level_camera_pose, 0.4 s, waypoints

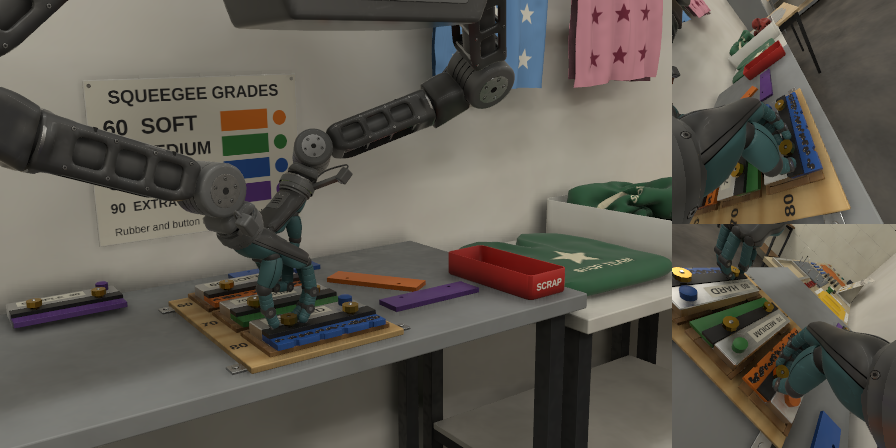R -109 335 1214, 0 100 1, -69 1 -72, 17, tips 16 30 124, 24 63 125, 6 62 125, -10 41 57. L -81 335 965, -1 100 0, -76 -1 -65, 30, tips 15 -25 124, 24 -69 125, 6 -69 125, -10 -40 65. Base. Camera 1236, -1 21 98, 100 3 0
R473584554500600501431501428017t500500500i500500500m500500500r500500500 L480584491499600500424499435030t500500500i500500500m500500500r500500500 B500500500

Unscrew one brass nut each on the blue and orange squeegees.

R473584553500600500496500400003t500509497i499493498m500498499r500500499 L480584491500600500400500501027t500498500i499503500m500503500r500500501
